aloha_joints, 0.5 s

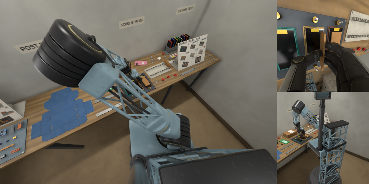R joints -69 43 -54 123 17 30 78, 582 125 81, 16 -39 -91, 32 -85 42, 0, tips 0 -13 175, 30 10 178, 0 10 178, -30 10 178. Torso joints 488. Base. Camera 8 194 805, 52 -7 -85, -14 -99 0
[-1.206, 0.750, -0.938, 2.153, 0.303, 0.522, 1.360, 0.00, 0.000, -0.013, 0.175, 0.030, 0.010, 0.178, 0.000, 0.010, 0.178, -0.030, 0.010, 0.178, 0.488, 0.000, 0.000, 0.000]

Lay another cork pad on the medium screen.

[-1.168, 0.765, -0.907, 2.155, 0.316, 0.497, 1.342, 0.00, 0.000, -0.004, 0.172, 0.030, 0.005, 0.176, 0.000, 0.005, 0.176, -0.030, 0.005, 0.176, 0.488, 0.000, 0.000, 0.000]
